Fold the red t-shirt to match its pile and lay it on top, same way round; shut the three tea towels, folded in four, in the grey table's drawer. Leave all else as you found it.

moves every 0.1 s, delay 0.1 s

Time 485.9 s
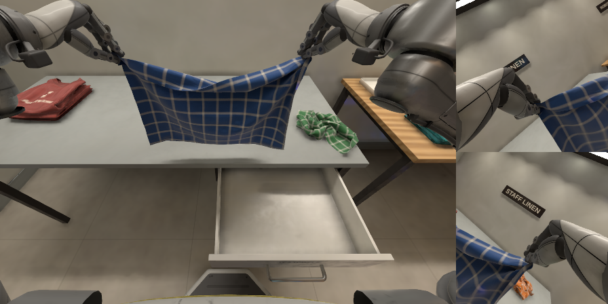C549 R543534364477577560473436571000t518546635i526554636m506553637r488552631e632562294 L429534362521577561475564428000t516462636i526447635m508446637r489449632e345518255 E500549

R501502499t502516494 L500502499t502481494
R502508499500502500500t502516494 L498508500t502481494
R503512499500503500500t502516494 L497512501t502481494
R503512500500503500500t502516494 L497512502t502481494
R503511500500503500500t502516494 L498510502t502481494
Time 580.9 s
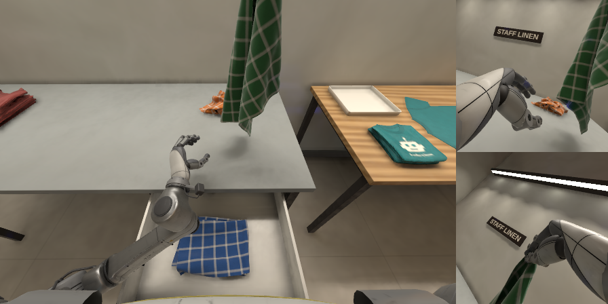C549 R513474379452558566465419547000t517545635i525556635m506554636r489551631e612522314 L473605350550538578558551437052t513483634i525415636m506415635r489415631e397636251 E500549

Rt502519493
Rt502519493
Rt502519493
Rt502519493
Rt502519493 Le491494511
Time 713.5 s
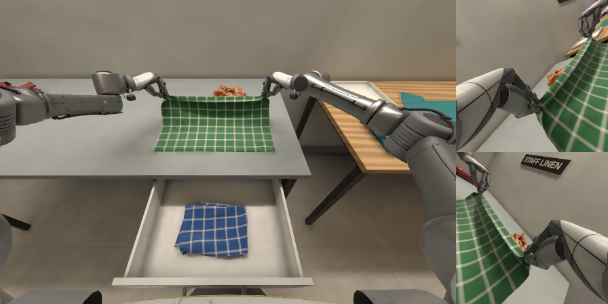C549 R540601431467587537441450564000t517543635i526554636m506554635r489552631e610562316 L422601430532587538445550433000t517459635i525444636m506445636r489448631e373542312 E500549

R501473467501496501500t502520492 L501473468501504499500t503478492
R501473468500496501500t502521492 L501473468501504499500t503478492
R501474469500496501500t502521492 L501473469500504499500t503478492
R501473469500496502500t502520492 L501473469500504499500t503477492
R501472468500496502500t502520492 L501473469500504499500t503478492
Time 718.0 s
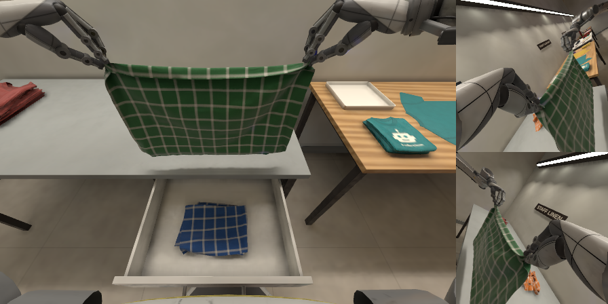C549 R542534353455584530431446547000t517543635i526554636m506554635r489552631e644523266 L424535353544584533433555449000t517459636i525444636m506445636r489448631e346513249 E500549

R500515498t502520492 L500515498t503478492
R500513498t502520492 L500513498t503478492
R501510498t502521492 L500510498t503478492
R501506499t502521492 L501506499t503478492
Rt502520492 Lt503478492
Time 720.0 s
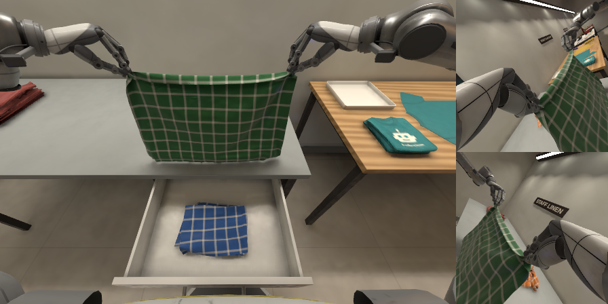C549 R541549378456585530431447549000t517543635i526554636m506554635r489552631e637535287 L424550378543584533434554447000t517459636i525444636m506445636r489448631e352510272 E500549

R499531544501504499500t502520492e482520531 L499530544501496501500t503478492
R499535543500504499500t502520492 L499534543500496501500t503478492
R499538541500505499500t502521492 L499537541500495501500t503478492
R499539539501505500500t502521492 L499538539501495501500t503478492
R500539537501504500500t502520492 L499539537501496501500t503478492
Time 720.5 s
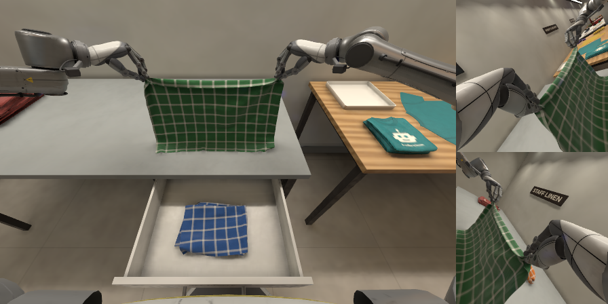C549 R541565399459586531433448554000t517543635i526554636m506554635r489552631e629544299 L423566399540585534437552443000t517459636i525444636m506445636r489448631e358518289 E500549

R500539537501504499500t502520492 L499539537500496501500t503478492
R500540537500504499500t502521492 L499539537500496500500t503478492e521529534
R499539536500504499500t502521492 L499538536501496501500t503478492
R499538533501505499500t502520492 L500536533501495501500t503478492
R500536530501505499500t502520492 L500535531500495501500t503478492
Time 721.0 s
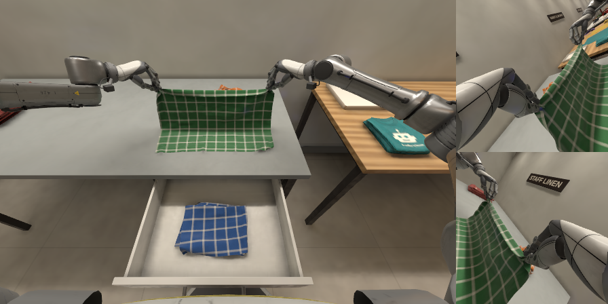C549 R540589421462586533437449558000t517544635i526554636m506554635r489552631e614560313 L423589421536586536440551439000t517459636i525444636m506445636r489448631e370536309 E500549

R500534528500504499500t502520492e469519518 L499533528500496501500t503478492
R500529525500504499500t502521492e470514517 L499528525500496501500t503478492
R500519520501504499500t502521492 L500519520500496501500t503478492
R500509515501504499500t502520492 L500509515501496501500t503478492
R501505509500504499500t502520492 L500505509501496501500t503478492
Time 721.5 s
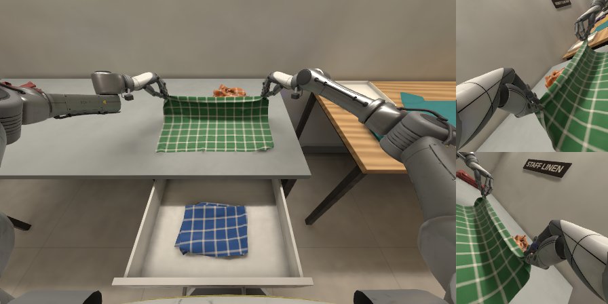C549 R540604435465587535440450563000t517544635i526554636m506554635r489552631e602566320 L422604435533587537444550434000t517459636i525444636m506445636r489448631e381547318 E500549

R501504504500504499500t502520492 L500505504500496501500t503478492
R500503501t502520492 Lt503478492
Rt502520492 L501500499t503478492
Rt502520492 Lt503478492
Rt502520492 Lt503478492
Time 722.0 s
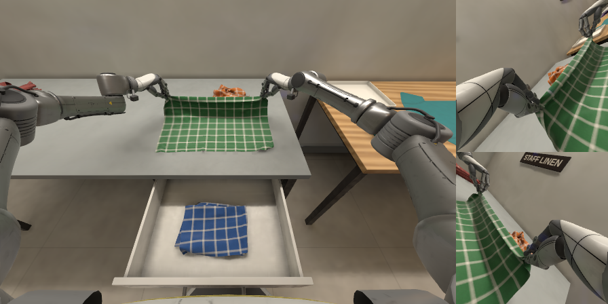C549 R540606438467587537442451565000t517543635i526554636m506554635r489552631e601566321 L422606437531587539446550432000t517459636i525444636m506445636r489448631e382549319 E500549

Rt502520492 Lt503478492
Rt502520492 Lt503478492
Rt502520492 Lt503478492
Rt502520492 Lt503478492
Rt502520492 Lt503478492
Rt502520492 Lt503478492
Rt502521492 Lt503478492
R501497496t502521492 L501497495500501501500t503478492
R501494492499498499500t502520492 L501494490499502501500t503478492
R501491486498496498500t502520492 L501491483498503502500t503478492
R500488481497495497500t502520492 L500489477497504503500t503478492
R500489477496495496500t502520492 L501490473496505503500t503478492
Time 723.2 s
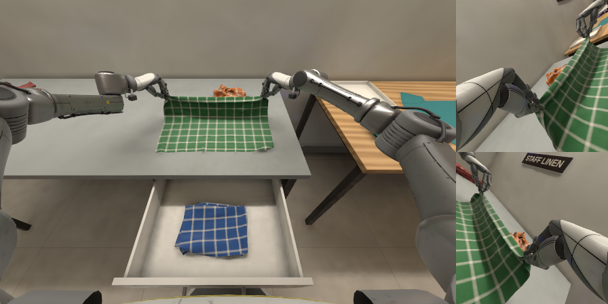C549 R540604435467588534440452564000t517543635i526554636m506554635r489552631e603565320 L422604434530588537443548433000t517459636i525444636m506445636r489448631e379545317 E500549

R500492475496494496500t502520492 L501493471496506503500t503478492
R500496473496494497500t502520492 L501496471496507503500t503478492
R500497472497494497500t502520492e513492492 L500497472496507503500t503478492
R499498471497494496500t502520492 L499498471496506503500t503478492
R499498471496494496500t502520492 L500498471496506503500t503478492
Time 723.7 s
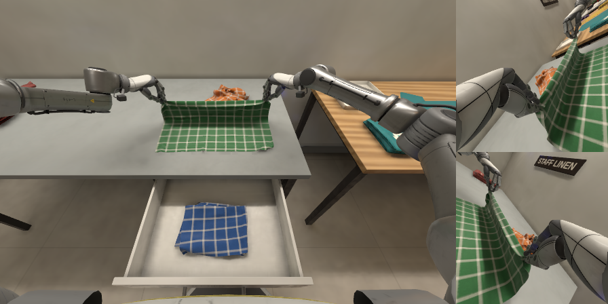C549 R540601421471592525430461560000t517544635i526554636m506554635r489552631e613559314 L422602418528592528433539437000t517459636i525444636m506445636r489448631e371533310 E500549

R500501471496494496500t502520492 L501501471496506504500t503478492
R501505472497494496500t502520492 L501505473496506504500t503478492
R501509473497494496500t502520492 L502509473496506504500t503478492
R501512474496494496500t502520493 L502511474496506504500t503478492
R500513474496494496500t502520493 L502513474496506504500t503478492
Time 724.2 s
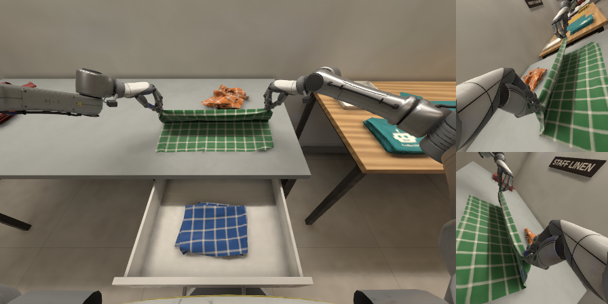C549 R540604406476595517421470554000t517544635i526554636m506554635r489552631e619558310 L422604404524595519424531442000t517459636i525444636m506445636r489448631e368527305 E500549

R500513475497494496500t502520492 L501514475496506504500t503478492
R500514476497494496500t502520492e503501497 L501514476496506504500t503478492
R500516477497494496500t502520492e502501498 L502515478497506505500t503478492
R501517478497494495500t502520493e501501499 L502517479497506505500t503478492
R501518479497494495500t502520493 L502519479497507505500t503478492
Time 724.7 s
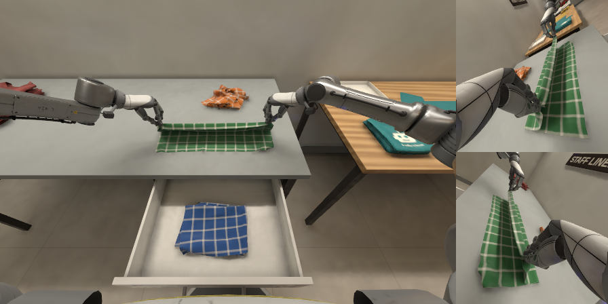C549 R540613394482598510414479546000t517544635i527554636m506554636r489552631e622558307 L423613392517598512416521449000t517459636i525444636m506445636r489448631e367526304 E500549

R500519480497494495500t502520492 L502519480497507505500t503478492
R500520480497493495500t502519492 L501520480497506505500t503478492
R500519480497493494500t502519492 L501519480497506505500t503478492
R500520481498494494500t502519493 L501520481497506505500t503478492
R500518484498495495500t502519493 L501517484497505505500t503478492
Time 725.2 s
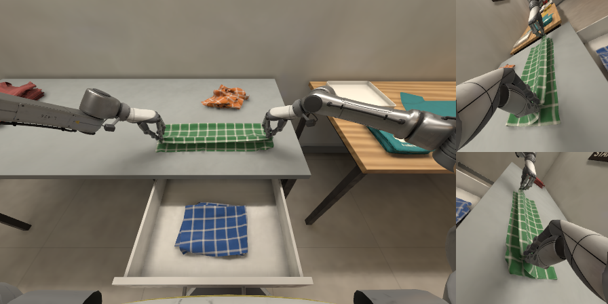C549 R540622384490599504408489537000t517544635i527555636m506554636r489552631e622560306 L423623382510599505410512458000t517459636i525444636m506445636r489448631e367526305 E500549

R500513488498496496500t502519493 L501514487498504504500t503478492
R500507492t502519493 L501508492499503503500t503478492
R501503496500499499500t502519493 Lt503478492
R501500498t502519493 Lt503478492
Rt502519493 Lt503478492
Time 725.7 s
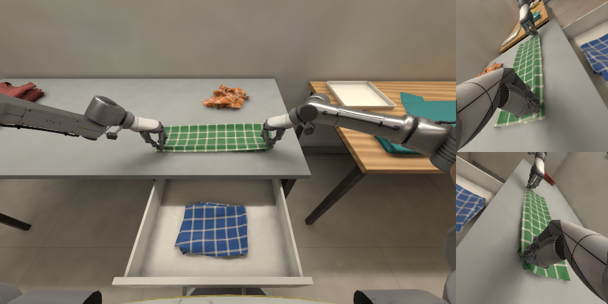C549 R541629379495600501405495532000t518545635i527555636m506555636r489552631e622561306 L423629377504600502407505463000t517459636i525444636m506445636r489448631e369527306 E500549

Rt502519493 Lt503478492
Rt502519493 Lt503478492
Rt502519493 Lt503478492
Rt502519493 Lt503478492
R500501499500499500500t502519493 L500501499t503478492
R501503500500499499500t502519493 L500503500499501501500t503478492
R501505500499499498500t502519493 L500505500t503478492e504508506
R500505500499498498500t502519493 L500505501500502502500t503478492e502509504
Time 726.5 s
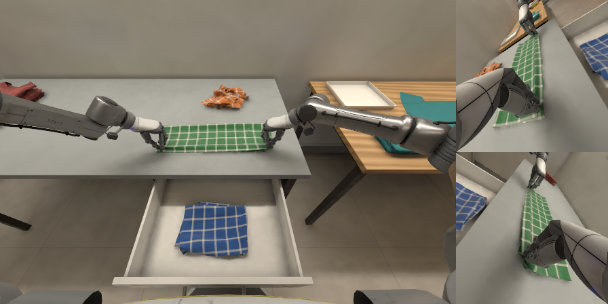C549 R541630379497600500405497531000t518545635i527555636m506555636r489552631e621562307 L423631377504600501407504464000t517459636i525444636m506445636r489448631e369528307 E500549

R500505500t502519493 L499505500500502502500t503478492e502509504
R501503500500499499500t502519493 L500503500t503478492e502508504
Rt502519493 Lt503478492
Rt502519493 Lt503478492
Rt502519493 Lt503478492
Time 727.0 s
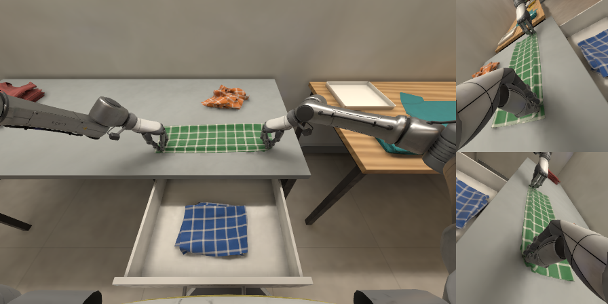C549 R541632379498600500404498529000t518545635i527555636m506555636r489552631e620563308 L423632378502600501406502466000t517458635i525444636m506445636r489448631e369531308 E500549

Rt502519492 Lt503478492
Rt502519492 L500499499t503478492
Rt502518492 Lt503478492
Rt502519493 Lt503478492
Rt502519493 Lt503478492
R501500499t502519493 Lt503478492
Rt501510496i497494498m500500499r500506501 Lt501487495i499506497m500500498r500494501
Rt498492499i499510500m501514500r500513501 Lt499505498i501490500m500486499r500481502
Rt496478500i499521500m500520500r500524501 Lt497519499i500479501m500478500r500476501
Rt496476500i499523499m500523500r500524500 Lt496523500i500478500m500482500r500479499
Rt497482500i499516499m500513500r500515499 Lt497516500i499482499m500487500
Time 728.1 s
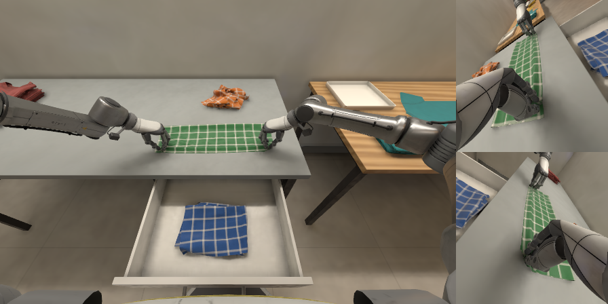C549 R541632379498600500404498529022t515532635i526570636m506571636r489571632e620563308 L423632377502600501406502466024t515469634i525429637m506427636r489427633e369530308 E500549

Rt499490499 Lt499505500i499489498m500495500
Rt500498500 Li500498499
Rt500501500 Li500502500
hold
hold
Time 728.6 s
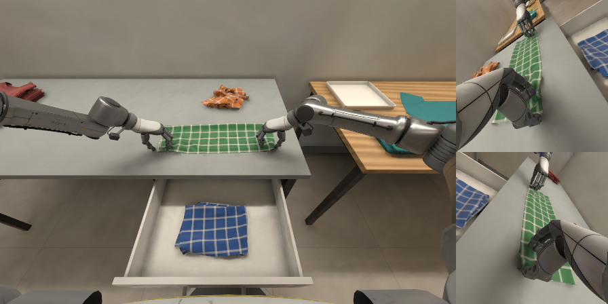C549 R541632379498600500404498529044t514520634i525581635m507580635r489581631e620563308 L423632377502600501406502466043t514479634i525419635m507420636r489419632e369530308 E500549

Li500501500
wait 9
R500496499 L500496499
R500492499500499500500 L500493499
R501487499 L500488498500501500500
R501483499 L499484498
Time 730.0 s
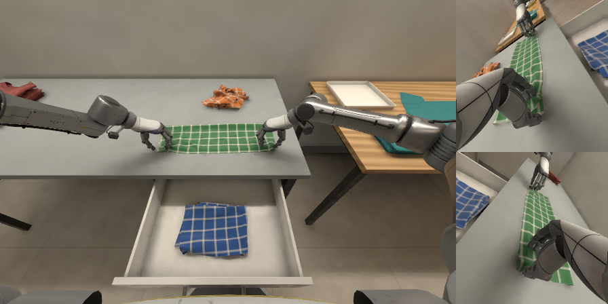C549 R541629379498600500404498528043t514521634i525581635m507580635r489581631e620561307 L423630377502600501406502466043t514479634i525420635m507420636r489419632e369529307 E500549

R501481499500499500500 L499481499500501500500e499495498
R501482499 L499481499e499496498
R501481499500499500500 L499482499500501500500e500493498
R501481499500499500500 L499482499e501495500
R501485499500499500500 L500484499500501500500e499499499
